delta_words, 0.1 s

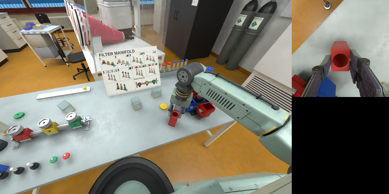R 156 454 319, 0 100 0, -90 -1 43, 38. Base. Head -17 46. Camera 549, 0 72 70, 100 0 0

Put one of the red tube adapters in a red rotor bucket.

R up 10 close 38 E500500
